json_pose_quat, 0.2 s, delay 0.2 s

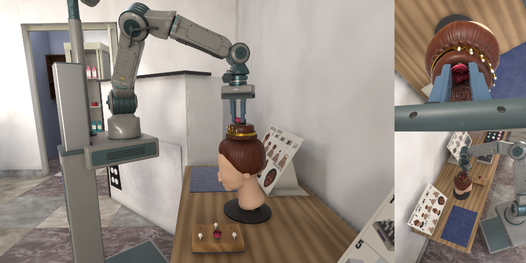R 328 -459 1083, 2 -2 -100, -43 90 -2, 22. Camera -260 -1018 1183, 58 80 -18, 81 -59 -2
{"arm": {"position": [0.328, -0.459, 1.083], "rotation": [0.007, -0.221, 0.975, -0.010], "gripper": 0.022}}

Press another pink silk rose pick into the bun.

{"arm": {"position": [0.328, -0.459, 1.079], "rotation": [0.008, -0.221, 0.975, -0.011], "gripper": 0.000}}
